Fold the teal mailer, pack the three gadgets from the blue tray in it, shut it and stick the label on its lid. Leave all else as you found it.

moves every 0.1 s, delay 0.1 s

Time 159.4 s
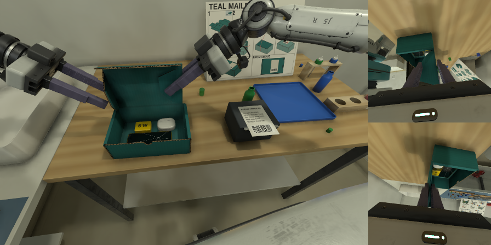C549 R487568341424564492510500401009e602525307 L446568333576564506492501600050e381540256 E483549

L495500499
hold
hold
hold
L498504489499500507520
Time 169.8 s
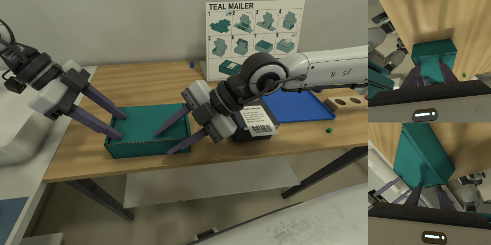C548 R486584307429571494556551434048e607527304 L456581318550587503491501600059e380533255 E483549

R496503504 L496505502 B497500495
R495503505 L495505504499499500500 B495500491
R495503507500499499500e493496505 L495505505 B494500489
R494503508 L494505505499499500500 B493500487
R492503508499498499500 L491505505498498500500 B491500485
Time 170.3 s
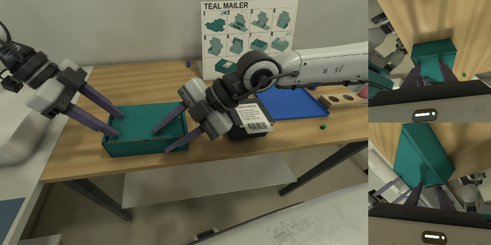C548 R484584309430571493557551435048e605526305 L454581319550586504490501599059e380533254 E483549

R490503508499498499500 L489505505498498500500 B490500482
R489503508499498499500 L488505504499497500500 B489500481
R487503509499497499500 L486505504499497500500 B489500480
R485503509500496499500 L484505504499497500500 B488500479
R484503509500496499500 L484505504499497500500 B487501478
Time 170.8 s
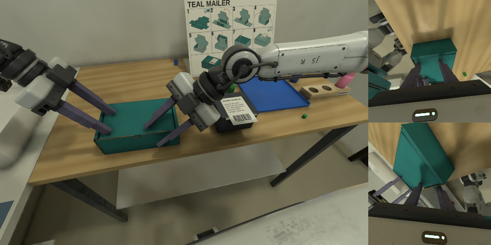C548 R477584313430571489560550438048e598527310 L447581322550587507485501599059e378534252 E483549

R484503509499497499500 L483505503499496500500 B487501477
R483503508499496499500 L482505502498496500500 B488500477
R483503508500496499500 L482505502498496500500 B488500478
R483503507500496499500 L482505502499497500500 B488500479
R482503506500496499500 L481505500499497499500 B489500480
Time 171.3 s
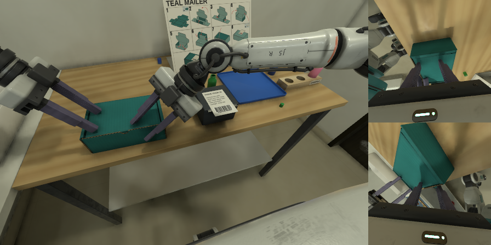C548 R467584317431571483565550443048e587529316 L436581323549587511476501597059e375534248 E483549

R482503505500496499500 L482505500498496499500 B490500481
R483503504500497500500 L483505499498496500500 B490500483
R484503503499497500500 L484505498499497500500 B491500485
R485503501499496499500 L484505497499497500500e496497491 B493501487
R485503500500497499500 L485505496498497500500e496497491 B494501490
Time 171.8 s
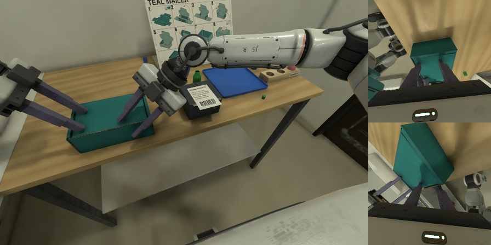C548 R458584320432570479569551448048e577531319 L427581324548586514470501595060e373534243 E483549

R487503499500498499500 L486505495498497500500 B495500493
R490503499500498499500 L490505494498498500500 B497500495
R493503499500498499500 L493505495498498500500
R494503498 L494505495
R496503498499499499500 L494505496498499500500
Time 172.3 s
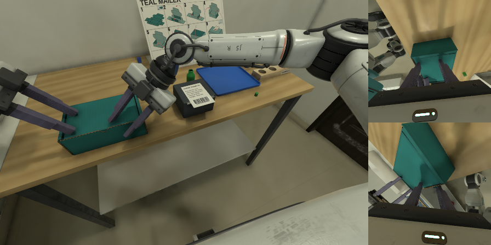C548 R452584320434571476571551452048e570532321 L421581322548586517466501594059e371534239 E483549

R498503498 L496505497
R498503499 L496505497498499501500
hold
hold
hold
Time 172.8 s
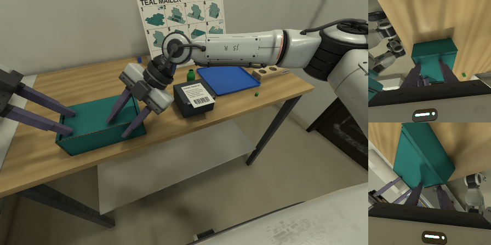C548 R452584319434571475572550452048e569532321 L420581321548586517465501594060e370534237 E483549

R500486499500500500500 L499503501499500500500
R503473500500501500480 L499505501
R515473510502505500500
R529481522504510500500 L499505500498499501500
R535484527505512500500
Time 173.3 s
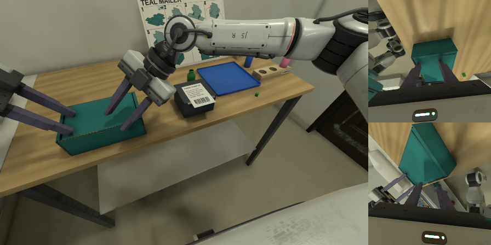C548 R455576321433571478570551450048e574528320 L421581321548586517465501594059e371534238 E483549

R534485527506512499500
R534485527506512499500e531485485
R535486524505512499500e532487483
R535486509505512499500e533488480
R536489493505512499500
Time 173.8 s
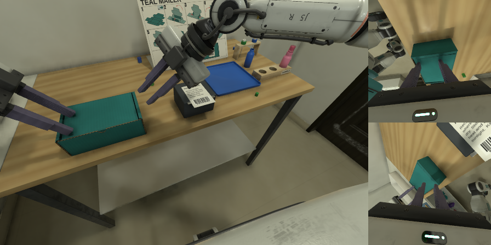C548 R474567335431572503557557441028e593520312 L420581321547587517464501593059e371534238 E483549

R539495489506512500500
R543502491506512500500
R545505492505512499500
R545504495505512499500
R544502507505512499500
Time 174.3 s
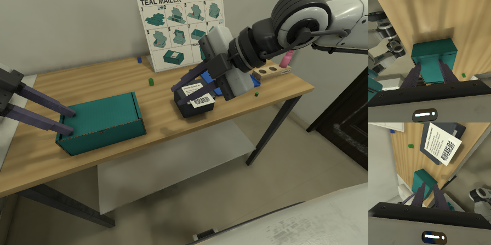C548 R497565330434570527542564436028e615521295 L420581321547587517464501593059e371534238 E483549

R542501518505512499500
R532513516504512498500
R520526508504511499500
R509522503503507499500
R502513500
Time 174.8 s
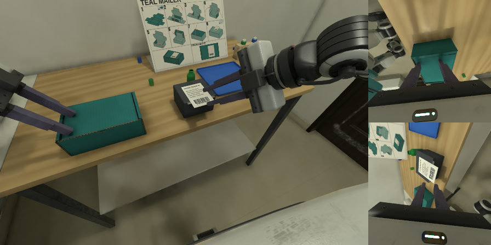C548 R517571335443567548527570434028e626531281 L420581321547587517464501593059e371534238 E483549

R499507500
R499503500500500500500
hold
hold
hold
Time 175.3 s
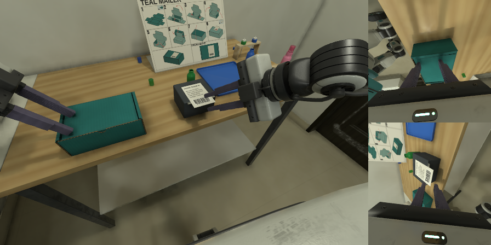C548 R517574335445567550526571434028e626531281 L420581321547587517464501593059e371534238 E483549

R498509509
R497516517
R497516515
R496512510e494495508
R496508510e494494508
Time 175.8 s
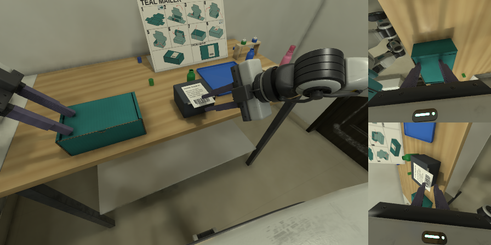C548 R516580341445567550526570434028e625532284 L420581321547587517464501593059e371534238 E483549

R496504511500500500472e494497508
R497501508e495498506
R498496505e498500503
R499493504e499499501
R499498503
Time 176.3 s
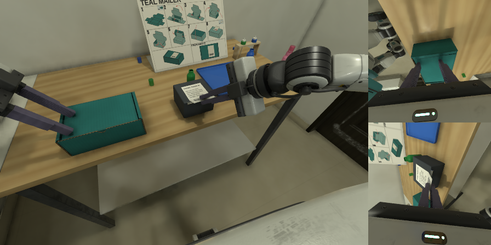C548 R514578346444565551526572436002e623530287 L420581321547587517464501593059e371534238 E483549

hold
hold
hold
R501504499
R500499501
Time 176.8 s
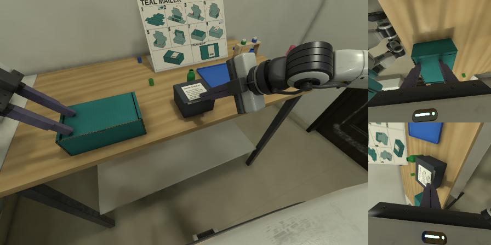C548 R514577346444566551526572436000e623529287 L420581321547587517464501593059e371534238 E483549

R498491504
R497480508
R496473512
R495470512
R495467511
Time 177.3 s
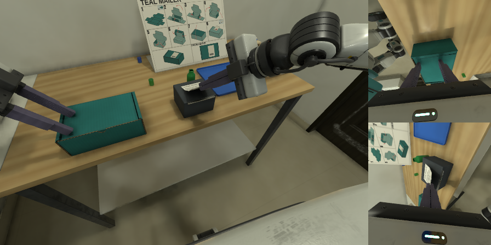C548 R513568349445567550526570434000e621526289 L420581321547587517464501593059e371534238 E483549

R497466507
R499467502
R500480500
R499494500
hold
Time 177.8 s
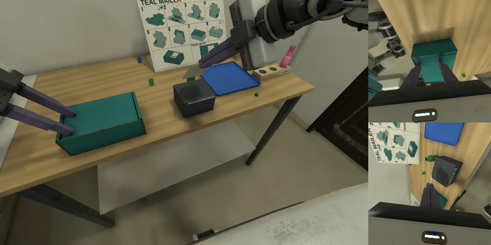C548 R512553351445567550527570434000e618521291 L420581321547587517464501593059e371534238 E483549

hold
R480500496498501499500e486487513 L491490497500500497540
R460500492497501499500e470476525 L481476496502500493540
R453499489497500498500e463474527 L470475498503499492540
R455499488496500498500e460477525 L464483500503499493540
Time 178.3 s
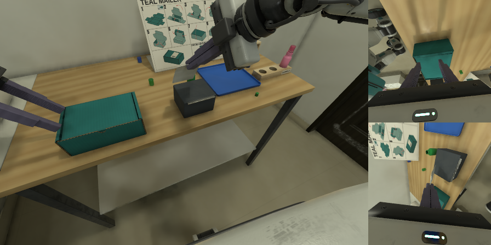C549 R501553349446569548527568432000e612516297 L415574320553583519464501593059e370533235 E483549

R455499489496500499500e458480522 L462488502504500493540
R454499489496500499500e457482519 L460491503504500493540
R454499489496500499500e455483516 L460491503503499493532
R454500489497500499500 L464492503503499494500
R455501488497499499500 L478496501502500497500
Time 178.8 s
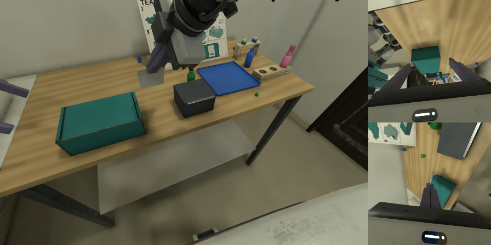C549 R475553343449575542529561427000e587504309 L393568321563573525463500593127e369534233 E483549

R455503487496499499500 L493499500
R456505487496500499500 L500500501500500500500
R456506487497500499500e454495502
R455506487497500499500e454496499 L500500500
R459507487497500499500
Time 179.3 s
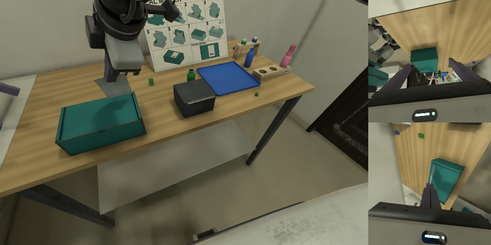C549 R450555335451579537531555423000e560500313 L389567321565572526463500593127e370534235 E483549

R475507492498500500500
R492504498
R501501501
hold
hold
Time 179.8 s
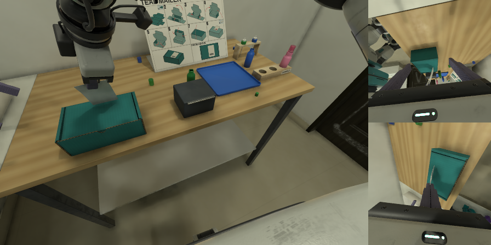C549 R441557333452580535531553421000e548500312 L389567321565572526463500593127e370534235 E483549

hold
R500500500
hold
R500500499
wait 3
R500506500503500501500
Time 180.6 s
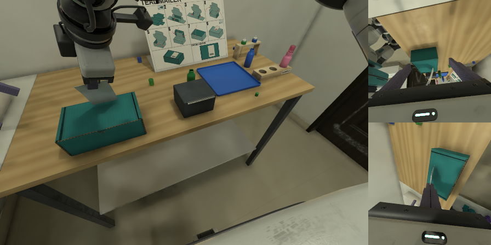C549 R441557332451580535531553421000e549500312 L389567321565572526463500593127e370534235 E483549

R500512500505500502500
R500513498
R501513495
R504515491
R506516488
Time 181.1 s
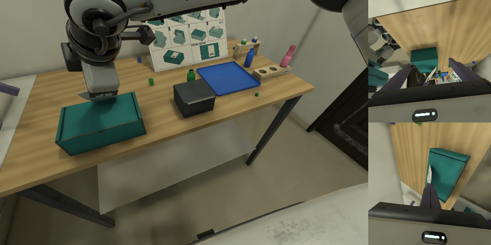C549 R441563331450578538530557424000e549501313 L389567321565572526463500593127e370534235 E483549

R505518487
R504520489
R503520491500500500500
R503518493e497503501
R502515495
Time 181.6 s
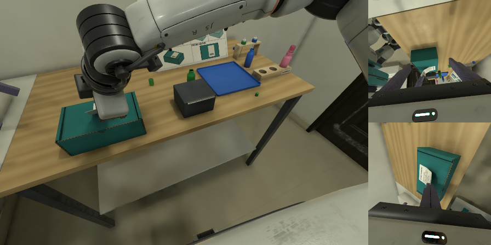C549 R443573325450578538530557424000e549504314 L389567321565572526463500593127e370534235 E483549

R502512496500500500514
R501507497500500500513
hold
hold
R500499500
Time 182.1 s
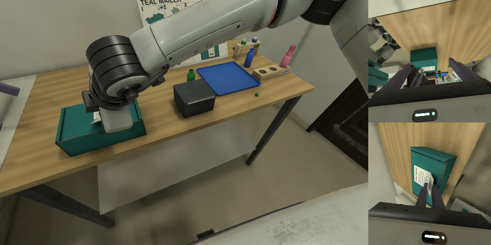C549 R444578323450577539530558424014e548505315 L389567321565572526463500593127e370534235 E483549

R502498495
R504495490
R506490487
R506488485
R503491490
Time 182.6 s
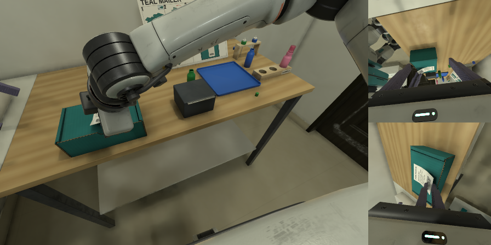C549 R446576320450577539530557424013e549503314 L389567321565572526463500593127e370534235 E483549

R501497497
hold
hold
R494509513497501499487
R489517525495502498500
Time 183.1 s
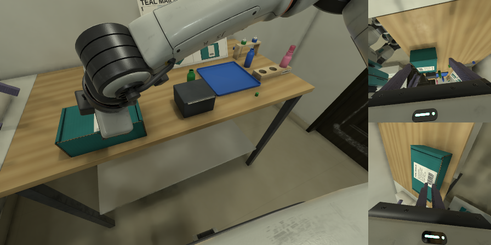C549 R446574318450578538530557423013e549502313 L389567321565572526463500593127e370534235 E483549

R492516519496501498500
R498511505
R500508499
R500508500e498500500
hold
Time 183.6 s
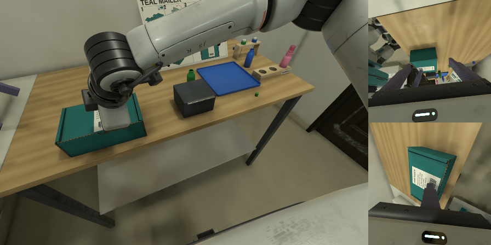C548 R444581324452580535530553420000e547507316 L389567321565572526463500593127e369534235 E483549

hold
R499499502
R498494506
R493492519
R489494528
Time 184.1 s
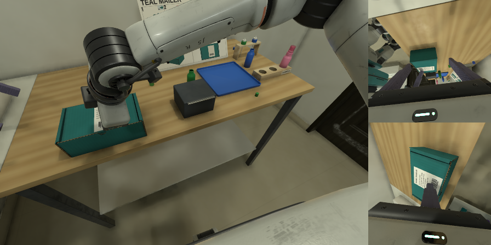C549 R443579326452581535530553420000e547506315 L389568321565572526463500593127e370534235 E483549

R492501519
R498506506
R500508500
R500508500
hold
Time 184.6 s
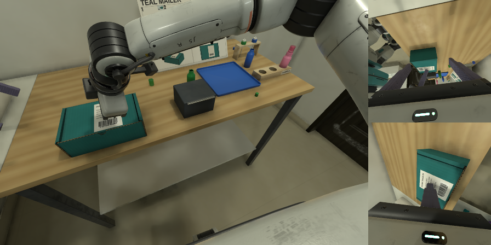C548 R440580333452580535530553420000e545509316 L389567321565572526463500593127e369534235 E483549

R500505501
R499500502
R498494506
R493492519
R489494528
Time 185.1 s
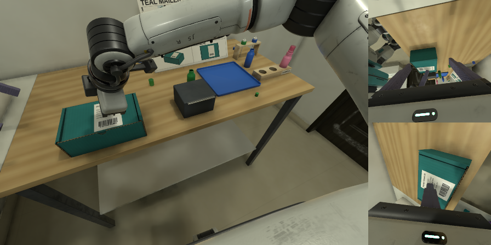C549 R439579335452581535530553420000e545509316 L389568321565572526463500593127e370534235 E483549

R492501519
R498507506
R500508500
R500507500
R500506500
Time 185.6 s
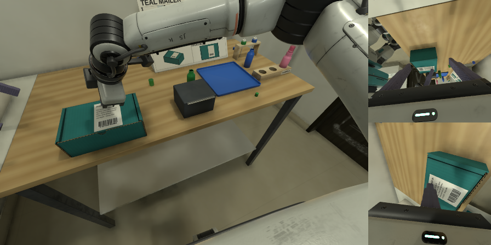C548 R437580342452580536530553421000e543513317 L389567321565572526463500593127e369534235 E483549

hold
R499500502
R499495503
R499495503
hold
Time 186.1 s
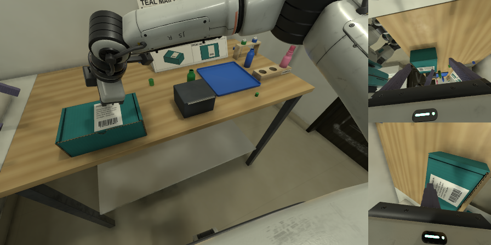C549 R437579343452581535530553420000e543512316 L389568321565572526463500593127e370534234 E483549

hold
hold
R511481500500500500540e512488498
R523464501500500500540e526478496
R536468500500500500540
R545482499500500500540
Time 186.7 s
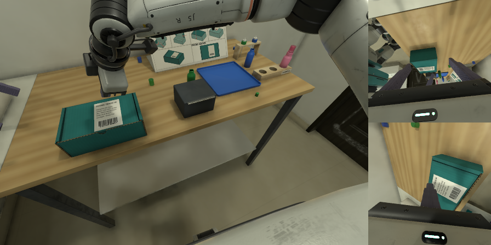C549 R442570343452580536530553420008e548507316 L389567321565572526463500593127e370534235 E483549

R548488499500500500540
R549489499500500500540
R550490498499500499540
R546491498499500499540
R528495499
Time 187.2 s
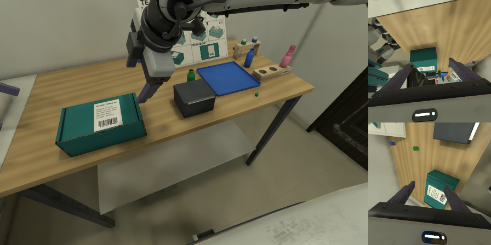C549 R468562342452580536529553421108e575505313 L389567321565572526463500593127e370534235 E483549

R509499500
hold
hold
hold
hold
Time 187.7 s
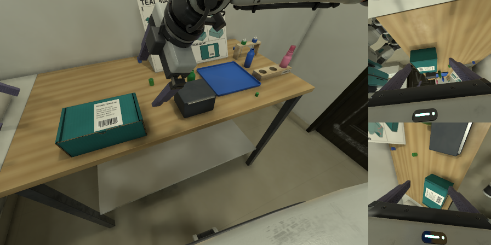C549 R475561342452580536530553421128e582505311 L389567321565572526463500593127e370534235 E483549

hold
hold
hold
hold
hold
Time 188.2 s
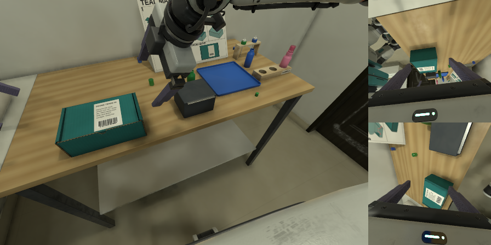C549 R475561342452580536530553420128e582505311 L389567321565572526463500593127e370534235 E483549

hold
hold
hold
hold
hold
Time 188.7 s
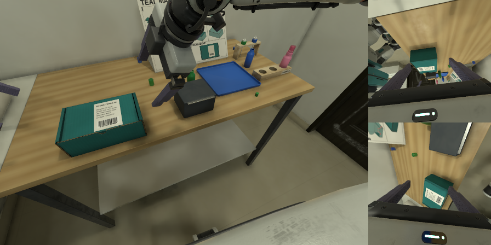C549 R475561342452580536530553420128e582505311 L389567321565572526463500593127e370534235 E483549

done
